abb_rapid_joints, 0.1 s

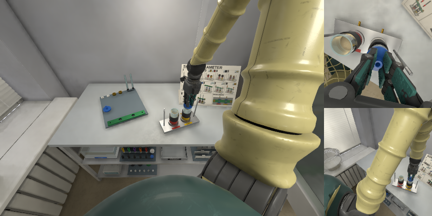R joints 162 24 -33 129 -22 -24 -1, 455 -532 181, 0 1 -100, -31 -95 -1, 15. Torso joints 705. Head -39 45. Camera 113 -51 705, 55 -44 -71, -63 -78 0
MoveAbsJ [162.0,24.0,-32.7,129.4,-21.9,-23.9,-0.9], vmax, fine, tool0;
g_MoveTo 15.1;
Set_torso [704.6];
Set_head [-38.8,45.4];

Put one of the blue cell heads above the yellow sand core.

MoveAbsJ [161.5,24.2,-32.7,129.3,-21.9,-23.3,-0.9], vmax, fine, tool0;
g_MoveTo 0.3;
Set_head [-38.7,45.3];
